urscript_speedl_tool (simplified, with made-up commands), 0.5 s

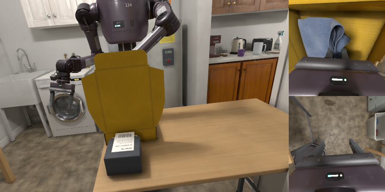R -470 309 781, -20 93 -31, -98 -22 -1, 81. L -108 401 758, 3 94 -35, -4 35 93, 20. Base. Camera 436, -3 35 94, 100 8 0

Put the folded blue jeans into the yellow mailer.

right: speedl(in_tool([0.000, 0.000, 0.000, 0.00, 0.00, 0.00]), a=5)
right: rq_move(66)
left: speedl(in_tool([0.000, 0.012, 0.003, -0.12, 0.00, 0.02]), a=5)
left: rq_move(169)
set_base([0.000, 0.000, 0.000])
